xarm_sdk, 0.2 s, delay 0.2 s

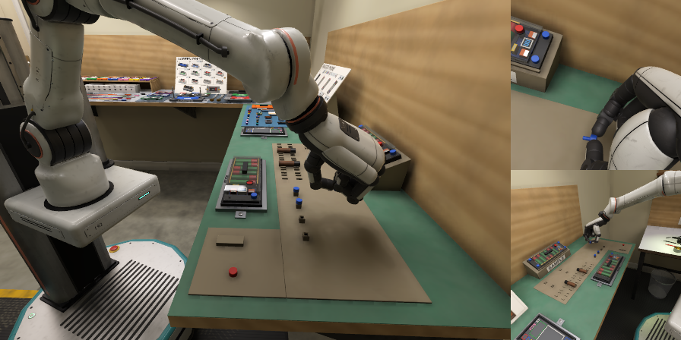R 758 97 883, -5 28 -96, 99 17 -1, 0, tips 25 52 154, 26 80 157, 9 64 90, -14 60 80, -31 59 73. Base. Camera 749 -343 1143, -32 83 -46, 93 37 1
arm.set_servo_cartesian([758.0, 97.2, 882.6, -179.6, -16.3, 99.8])
arm.set_gripper_position(0)
arm.move_thumb(24.8, 51.5, 154.1)
arm.move_index(26.0, 79.9, 156.6)
arm.move_middle(9.2, 64.0, 90.1)
arm.move_ring(-14.3, 60.4, 80.2)
arm.move_little(-31.4, 58.8, 72.9)
base.move(0.0, 0.0, 0.0)

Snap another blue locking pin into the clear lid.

arm.set_servo_cartesian([744.0, 81.5, 884.6, -179.6, 2.0, 98.7])
arm.set_gripper_position(3)
arm.move_thumb(25.8, 58.6, 151.1)
arm.move_index(27.0, 73.5, 153.3)
arm.move_middle(9.2, 64.3, 89.5)
arm.move_ring(-14.5, 60.6, 79.9)
arm.move_little(-30.8, 58.7, 73.0)
base.move(0.1, -0.1, 0.0)
